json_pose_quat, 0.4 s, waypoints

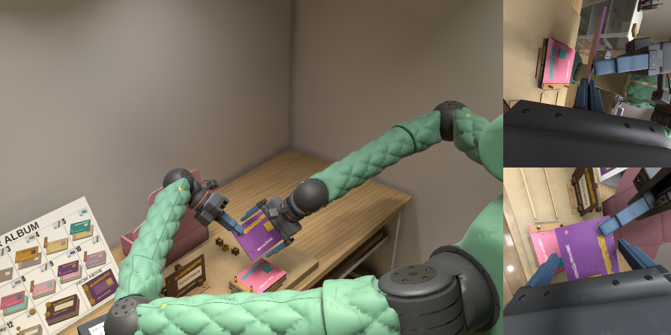R 696 204 1003, 47 50 -72, 73 23 64, 110. L 723 250 1020, -58 -54 -60, -61 -19 77, 3. Camera -368 818 1942, 75 -42 -51, -50 -87 -2
{"right": {"position": [0.696, 0.204, 1.003], "rotation": [0.069, 0.499, 0.782, 0.366], "gripper": 0.110}, "left": {"position": [0.723, 0.250, 1.020], "rotation": [0.430, 0.762, -0.469, -0.119], "gripper": 0.003}}

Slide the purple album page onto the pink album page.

{"right": {"position": [0.696, 0.205, 1.002], "rotation": [0.072, 0.498, 0.783, 0.366], "gripper": 0.070}, "left": {"gripper": 0.001}}
